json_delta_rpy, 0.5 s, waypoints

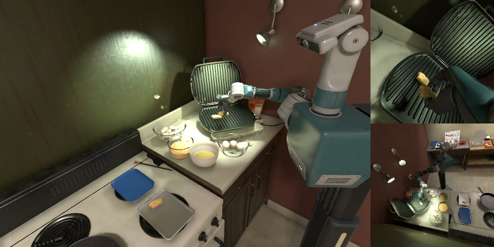R 298 -579 149, 4 -12 -99, 40 -91 12, 21, tips 15 28 125, 24 63 125, 6 65 125, -10 41 61, -22 40 55. Base. Camera 394 557 714, 11 -87 -49, -99 -9 -7

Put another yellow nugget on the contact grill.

{"arm": {"position": {"x": -34.8, "y": -81.5, "z": -40.0}, "rotation": {"roll": -1.8, "pitch": -1.0, "yaw": -5.6}, "grip": 0.07, "thumb": {"thumb_x": 0.8, "thumb_y": 8.2, "thumb_z": -2.0}, "index": {"index_x": -0.2, "index_y": -3.5, "index_z": -0.8}, "middle": {"middle_x": 0.0, "middle_y": -4.0, "middle_z": -1.1}, "ring": {"ring_x": -0.1, "ring_y": -0.4, "ring_z": 1.4}, "little": {"little_x": 0.7, "little_y": 0.3, "little_z": -0.2}}}
